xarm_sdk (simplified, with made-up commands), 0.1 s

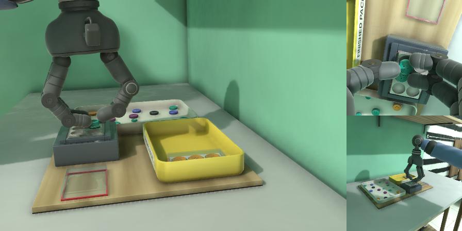R 672 -350 67, 3 -1 -100, -94 35 -3, 10, tips 0 -17 159, 15 15 160, -15 15 160. Base. Camera 410 -862 219, 62 74 -25, 76 -65 -4
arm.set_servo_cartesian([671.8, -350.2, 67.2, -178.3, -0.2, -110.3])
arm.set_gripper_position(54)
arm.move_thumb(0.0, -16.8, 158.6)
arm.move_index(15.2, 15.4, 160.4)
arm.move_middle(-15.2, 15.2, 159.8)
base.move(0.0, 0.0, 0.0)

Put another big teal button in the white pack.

arm.set_servo_cartesian([672.5, -349.7, 66.0, -178.3, -0.3, -110.3])
arm.set_gripper_position(0)
arm.move_thumb(0.0, -14.1, 157.3)
arm.move_index(15.2, 12.5, 159.2)
arm.move_middle(-15.2, 14.0, 159.4)
